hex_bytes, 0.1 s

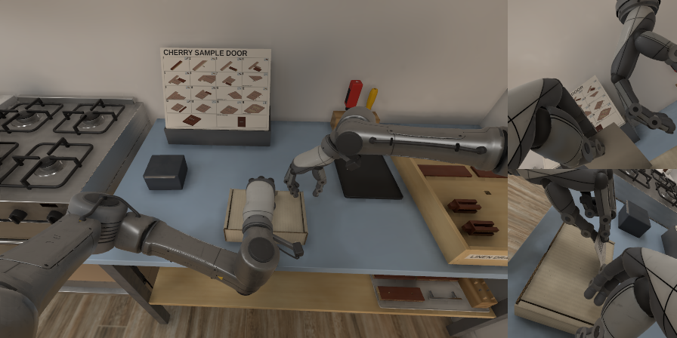R 147 535 446, 12 99 -11, -96 14 23, 37, tips 14 24 134, 25 77 136, 7 77 135, -11 79 131. L 30 510 432, 4 68 73, -2 74 -68, 0, tips 18 -44 134, 18 -56 135, 7 -48 68, -11 -47 60. Base. Camera 668, 0 70 71, 100 0 0

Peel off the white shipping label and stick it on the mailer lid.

7E48707F482F8097A1A588008008008008008008008008008008008008008538008167FB801FFF800800800800800800800800800800800800800800800
